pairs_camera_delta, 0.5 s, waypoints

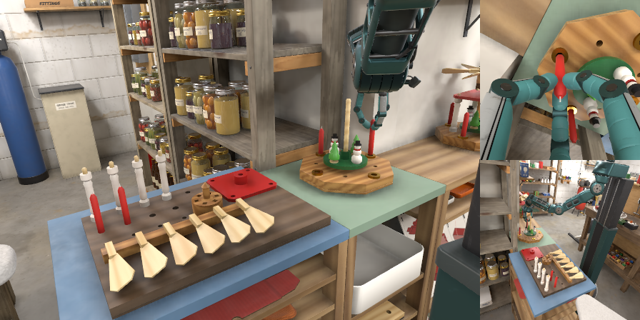R 375 -101 966, 5 93 37, -83 24 -50, 8, tips 0 -12 151, 11 6 151, -10 6 152. Base. Camera 1213, -6 -93 -36

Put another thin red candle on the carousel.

position x=+2 y=+25 z=+10 rotation rx=+0.1 ry=+0.0 rz=+0.0 grip=-4 thumb thumb_x=+0 thumb_y=+17 thumb_z=-10 index index_x=-22 index_y=-12 index_z=-15 middle middle_x=+23 middle_y=-13 middle_z=-17 | base forward=+0 left=+0 turn_left=+0.0
